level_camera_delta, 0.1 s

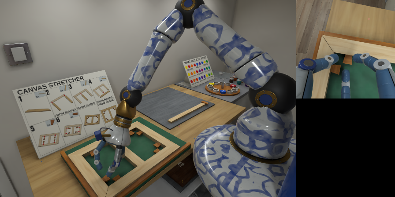R -144 455 441, -32 86 -40, -44 24 87, 33, tips 0 -25 147, 21 13 147, -21 12 147. Base. Camera 1325, -1 42 91, 100 2 0

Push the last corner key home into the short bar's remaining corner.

R521495523513496501501t500499500i501500500m500500500 B500500500
